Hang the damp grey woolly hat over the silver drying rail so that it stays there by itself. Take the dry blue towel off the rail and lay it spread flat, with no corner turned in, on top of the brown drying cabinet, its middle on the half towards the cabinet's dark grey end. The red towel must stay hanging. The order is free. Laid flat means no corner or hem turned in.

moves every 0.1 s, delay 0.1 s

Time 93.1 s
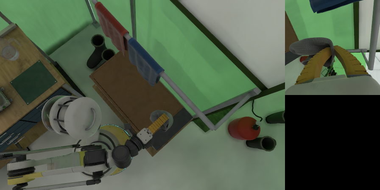C578 R526736274571531563524405520004e372737216

hold
hold
hold
hold
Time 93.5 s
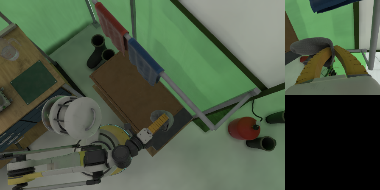C578 R526736274571531563524405520004e372737216

hold
hold
hold
hold
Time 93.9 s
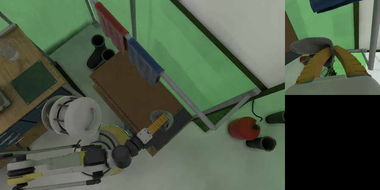C578 R526736274571531563524405520004e372737216

hold
hold
hold
hold
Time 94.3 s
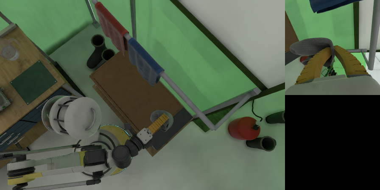C578 R526736274571531563524405520004e372737216

hold
hold
hold
hold
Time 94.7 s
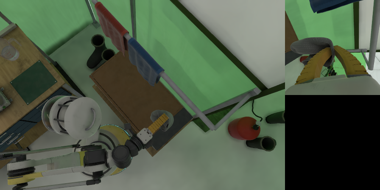C578 R526736274571531563524405520004e372737216

hold
hold
hold
hold
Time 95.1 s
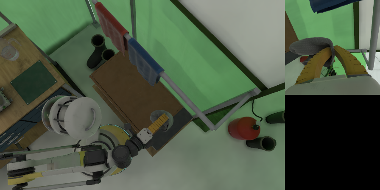C578 R526736274571531563524405520004e372737216

hold
hold
hold
hold
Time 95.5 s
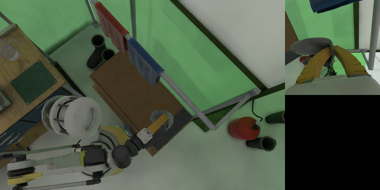C578 R526736274571531563524405520004e372737216

hold
hold
hold
hold
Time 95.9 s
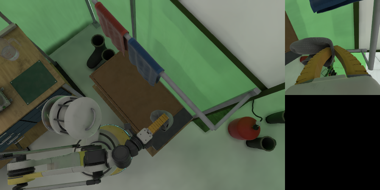C578 R526736274571531563524405520004e372737216

hold
hold
hold
hold
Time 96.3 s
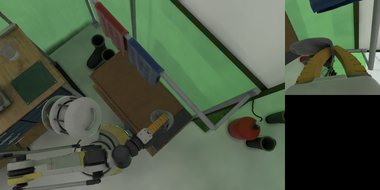C578 R526736274571531563524405520004e372737216

hold
hold
hold
hold
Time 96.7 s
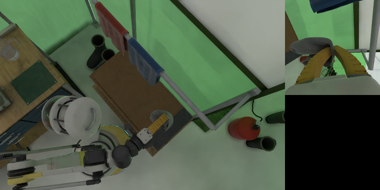C578 R526736274571531563524405520004e372737216

hold
hold
hold
hold
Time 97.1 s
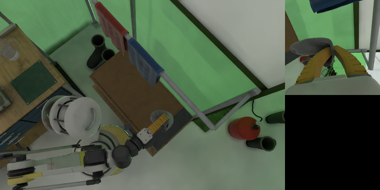C578 R526736274571531563524405520004e372737216

R500494500501501500500
R500486500501501499500
R499473500502500498500
R499462500503500497500
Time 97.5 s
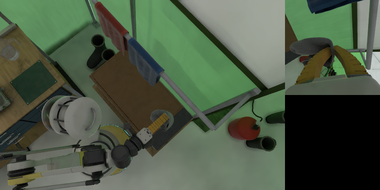C578 R525732274571530563523405520004e372737216

R499452500503500497500
R498445500504500496500
R498442500504500495500
R498440500505501495500
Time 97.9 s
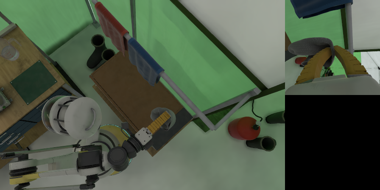C578 R525712273572525564519403516004e375734217

R499441500505500495500
R500441501505500494500
R502441502506500493500
R502441502507500493500
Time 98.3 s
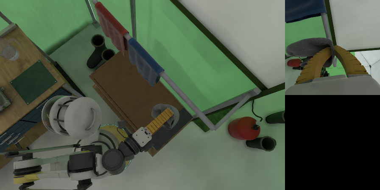C578 R524688274574518565513402512004e382729219

R503441503507500492500
R504441503507500492500
R505441504507500492500
R505444504507500492500
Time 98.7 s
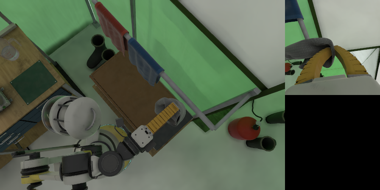C578 R526664275575506566505400504004e392724220

R509450508507500492500
R515459513506499493500
R523472520505499495500
R529484525504499497500
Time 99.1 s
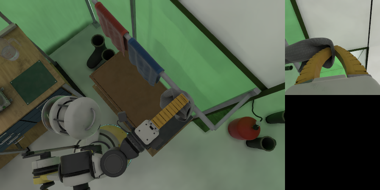C578 R530645279575495566496400497004e406719220

R533492529
R535497530
R534501529
R531506527500501500500
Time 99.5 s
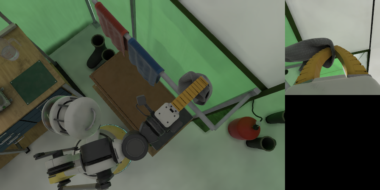C578 R544642291574492567494400494004e421716222

R524515521499501501500
R517525515498501502500
R509535508497500504500
R504543504496500505500
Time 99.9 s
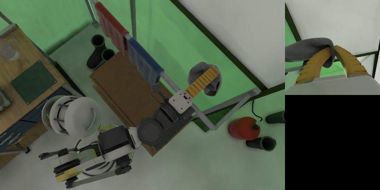C578 R553649299575494566495400496004e427716224

R501548501495500506500
R500548500495500507500
R498546498495500507500
R496541496495500506500
